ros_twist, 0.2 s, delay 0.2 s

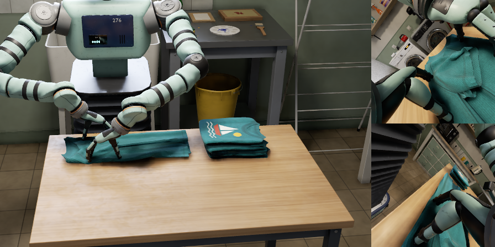R 379 -51 15, 0 1 -100, -2 100 1, 81, tips 13 -9 104, 18 87 105, 3 88 105. L 517 -26 15, 0 -3 -100, -8 100 -3, 81, tips 13 10 104, 18 -88 105, 4 -88 105. Base. Camera 2079 33 941, -88 12 -46, 12 99 2

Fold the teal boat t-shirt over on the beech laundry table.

right_twist: {linear: {x: -0.010, y: -0.001, z: 0.000}, angular: {x: 0.00, y: 0.00, z: -0.04}}
right_gripper: {position: 0.080}
right_thumb: {thumb_x: 0.000, thumb_y: 0.000, thumb_z: 0.000}
right_index: {index_x: 0.000, index_y: 0.000, index_z: 0.000}
right_middle: {middle_x: 0.000, middle_y: 0.000, middle_z: 0.000}
left_twist: {linear: {x: 0.016, y: -0.006, z: -0.001}, angular: {x: 0.00, y: 0.01, z: 0.00}}
left_gripper: {position: 0.081}
left_thumb: {thumb_x: -0.004, thumb_y: 0.006, thumb_z: -0.006}
left_index: {index_x: 0.000, index_y: 0.000, index_z: 0.000}
left_middle: {middle_x: 0.000, middle_y: 0.000, middle_z: 0.000}
cmd_vel: {linear: {x: 0.000, y: 0.000}, angular: {z: 0.00}}
